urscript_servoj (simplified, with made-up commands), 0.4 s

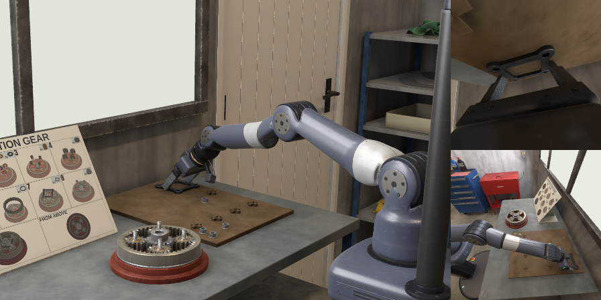R joints 12 84 19 14 36 160, 873 -147 28, 66 0 -75, 0 100 0, 93. Torso joints 542. Base. Camera -532 1414 673, 60 -76 -25, -78 -62 2
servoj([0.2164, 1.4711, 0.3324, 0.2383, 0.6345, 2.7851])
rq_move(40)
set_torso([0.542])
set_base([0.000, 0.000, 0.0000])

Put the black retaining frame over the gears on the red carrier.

servoj([0.1984, 1.3558, 0.4820, 0.3163, 0.6097, 2.6713])
rq_move(63)
set_base([0.000, 0.000, 0.0001])
